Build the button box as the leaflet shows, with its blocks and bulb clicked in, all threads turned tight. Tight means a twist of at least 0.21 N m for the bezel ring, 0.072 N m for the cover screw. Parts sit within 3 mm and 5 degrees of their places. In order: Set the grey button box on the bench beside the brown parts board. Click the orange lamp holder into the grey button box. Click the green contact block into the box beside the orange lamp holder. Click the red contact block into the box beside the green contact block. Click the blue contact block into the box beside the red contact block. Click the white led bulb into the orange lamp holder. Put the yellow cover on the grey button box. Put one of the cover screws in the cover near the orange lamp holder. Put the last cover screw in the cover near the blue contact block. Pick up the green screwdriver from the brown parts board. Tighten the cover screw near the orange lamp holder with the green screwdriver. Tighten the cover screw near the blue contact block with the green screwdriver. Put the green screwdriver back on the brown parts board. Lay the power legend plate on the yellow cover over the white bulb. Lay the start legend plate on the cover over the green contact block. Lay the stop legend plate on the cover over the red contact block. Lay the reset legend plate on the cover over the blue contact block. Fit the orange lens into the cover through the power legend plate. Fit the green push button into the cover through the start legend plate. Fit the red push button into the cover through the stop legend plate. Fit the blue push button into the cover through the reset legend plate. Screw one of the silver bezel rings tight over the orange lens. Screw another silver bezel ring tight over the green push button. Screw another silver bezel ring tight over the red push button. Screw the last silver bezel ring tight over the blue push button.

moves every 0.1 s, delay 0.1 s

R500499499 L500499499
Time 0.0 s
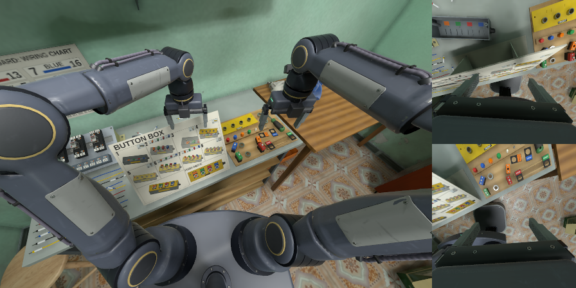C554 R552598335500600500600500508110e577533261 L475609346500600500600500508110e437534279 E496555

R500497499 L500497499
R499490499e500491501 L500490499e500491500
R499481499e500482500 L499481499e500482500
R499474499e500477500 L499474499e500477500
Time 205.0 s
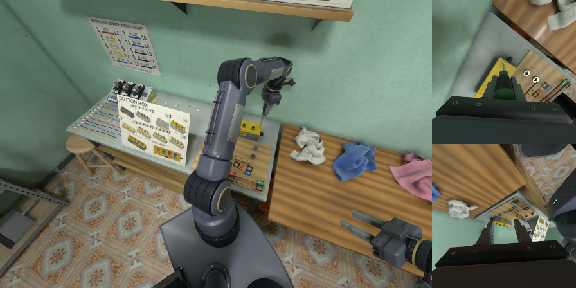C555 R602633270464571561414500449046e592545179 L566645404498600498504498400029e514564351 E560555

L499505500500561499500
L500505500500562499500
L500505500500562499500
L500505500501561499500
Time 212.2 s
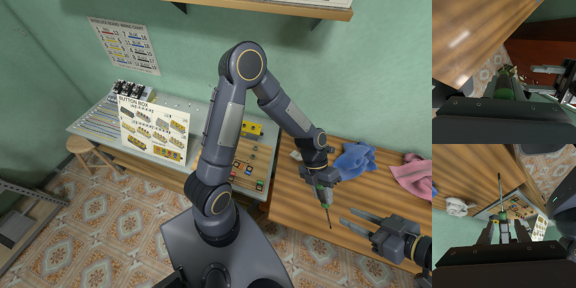C555 R601631272463570561415500448046e592545180 L594639285535571439536429439029e514549337 E560555

hold
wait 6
R498499500 L499500500
hold
hold
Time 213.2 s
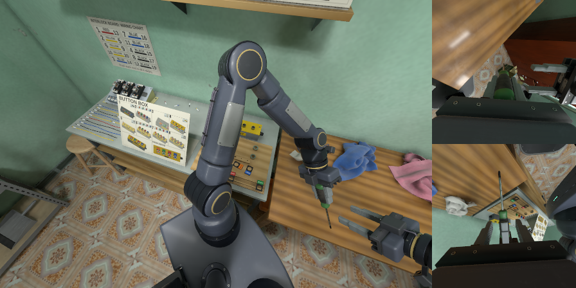C555 R601631273463570561415500448051e593545180 L594639286535571439536429439029e514549337 E560555

hold
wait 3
R497505504
R495511510
R492517515
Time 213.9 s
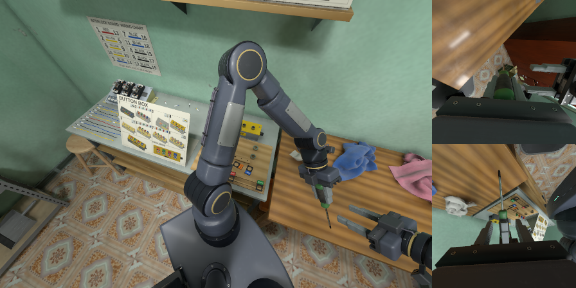C555 R600632275463570561415500448051e593546181 L594639286535571439536430439029e514549337 E560555

R491518516
R489520517
R490518516
R491515513
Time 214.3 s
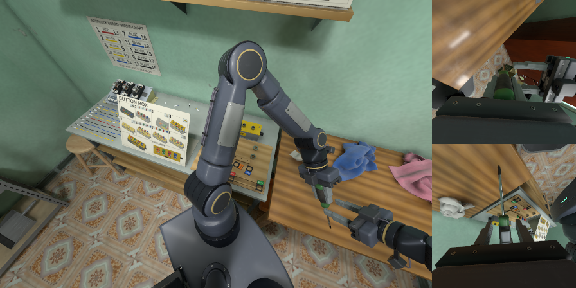C555 R597640282462570561415500448051e600550186 L594639286535571439536430439029e514549337 E560555

R492511510
R495506505
hold
hold
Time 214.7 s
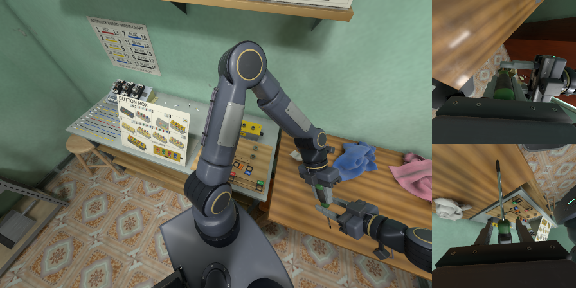C555 R594644285463570561415500448051e604553190 L594639286535571439536429439029e514549337 E560555

R499499499500500500460
R499499499500500500460
R499499499500500500460
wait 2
R499500500501500500462
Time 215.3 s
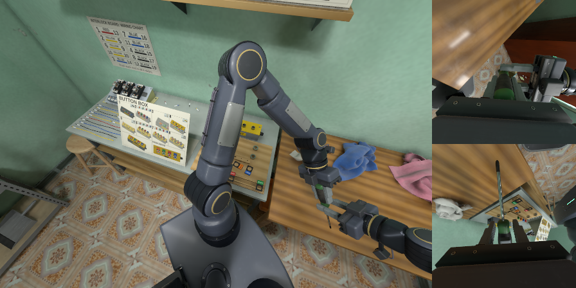C555 R594644285463570561415500448031e604553190 L594639286535571439536429439029e514549337 E560555

hold
hold
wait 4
L499499500500499500523
hold
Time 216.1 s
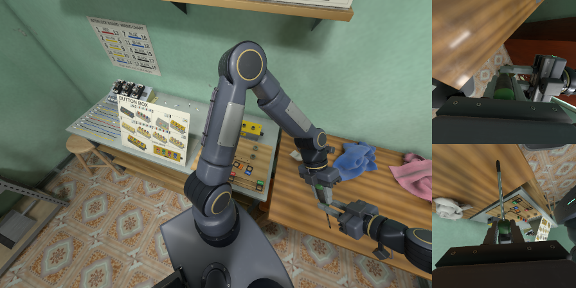C555 R594644285463569561415500448026e604553190 L594639286535571439536430438029e514549337 E560555

hold
R500499499 L500499499499500499500
L499499499
L499499499500500500500
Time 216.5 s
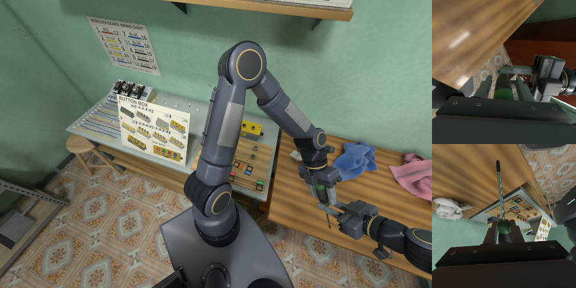C555 R594644285463569562415500448026e604553190 L594639286536571439536429439052e513549337 E560555

R499499500 L497496502
L495491507
L490482515
L486474522
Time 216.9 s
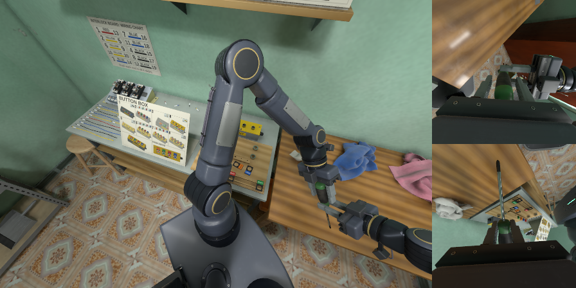C555 R594644285463569562415500448026e604553190 L593638287536571439536429439052e512548336 E560555

L482468527
L481467529
R497501503499496499500 L475471531502498502500
R493503508497490498500 L464480533506495504500
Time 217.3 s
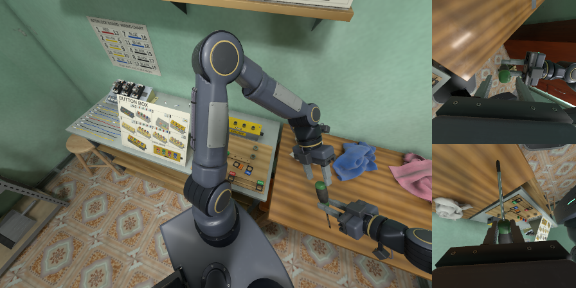C555 R594644285462569561415500448026e604553190 L586624299536571440536430439052e499542332 E560555

R486505517495482496500 L454490535510492506500
R481507524493474493500 L448497536512491508500
R479509529493468492500 L446501535512490510500
R479511531493466491500 L444503535513489511500
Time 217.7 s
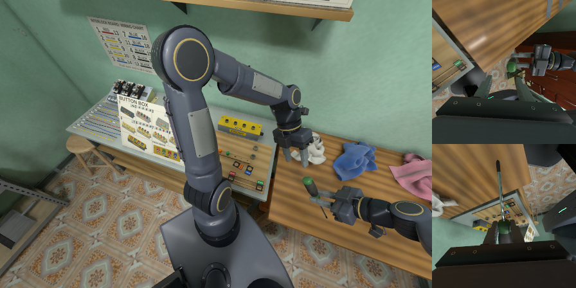C555 R589647293452577543434501425026e606555203 L567620314535582454549442435052e484535318 E560555

R480511530494466490500e498519560 L443503534512489511500
R480510530496466488500 L443502534512489512500
R481509531498466488500 L443502535512489512500
R482509532499467488500 L443502535511489513500
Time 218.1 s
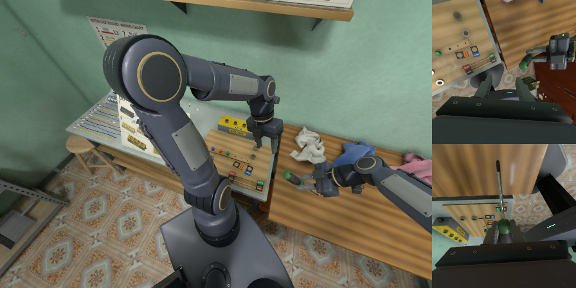C555 R581652306451586511478500402026e605562228 L544621328527593474567462436052e474531301 E560555

R482510533500466488500 L442501535511489513500
R483510533501466488500 L442500534510489514500
R484510533503466489500 L445500532509490513500
R484509534505466489500 L450500529508491512500
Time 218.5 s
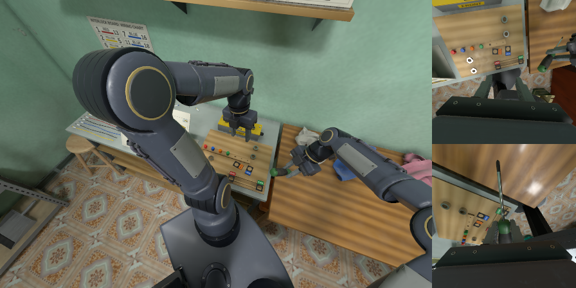C555 R575655318463593492521500402026e595570250 L524622341515598489580482443052e472531290 E560555

R484509534506466490500 L462500522506493510500e507498496
R484508535507466490500 L473500515505495507500
R484511536508466491500 L484500508503497505500
R483513537510466492500 L493500503
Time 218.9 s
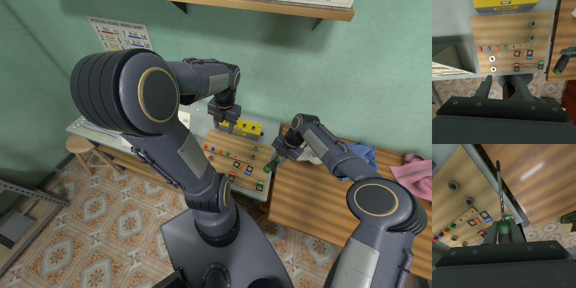C555 R568660333483598486565500424026e581579266 L507622350502600499587498451052e474530287 E560555

R485520534509470494500
R488528528508475496500
R492534518506483498500
R496534509504492499500
